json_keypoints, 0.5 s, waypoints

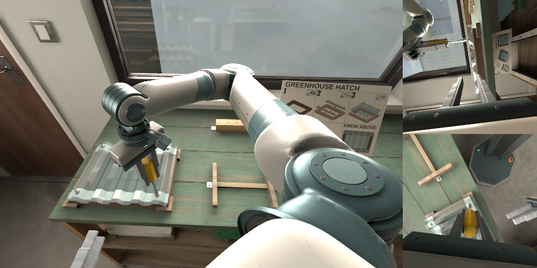R 434 -171 166, 0 0 -100, -11 99 0, 28. L 440 29 68, 67 -74 1, 0 0 -100, 40. Base. Head -45 44. Camera 111 -58 641, 51 -51 -70, -71 -71 0
{"right": {"points": [434.0, -170.5, 286.5, 436.5, -194.6, 166.5, 431.3, -146.9, 166.4]}, "left": {"points": [359.3, 117.9, 66.9, 440.3, 29.2, 37.5, 440.1, 29.5, 97.7]}, "base": [0.0, 0.0, 0.000], "head": [-0.786, 0.768]}

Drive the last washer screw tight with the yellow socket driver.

{"right": {"points": [434.1, -172.2, 293.3, 430.7, -180.5, 173.3, 438.0, -161.8, 173.4]}, "left": {"points": [359.4, 118.0, 66.9, 440.5, 29.3, 37.4, 440.3, 29.5, 97.7]}, "base": [-0.1, 0.0, 0.000]}
